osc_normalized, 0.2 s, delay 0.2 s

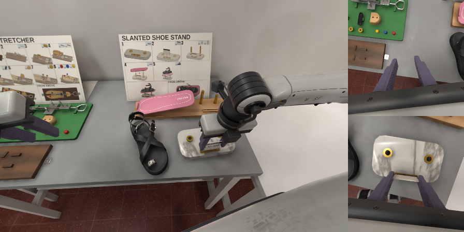R 344 -226 68, 17 -2 -99, -16 -99 0, 63. L 458 240 179, 38 0 -93, 0 -100 0, 45. Head -18 48. Camera 145 -25 492, 64 -21 -74, -31 -95 0

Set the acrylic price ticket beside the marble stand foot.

[0.000, -0.001, -0.028, 0.000, 0.000, 0.000, 0.14, 0.000, 0.000, 0.000, 0.000, 0.000, 0.000, 0.30, 0.000, 0.000]
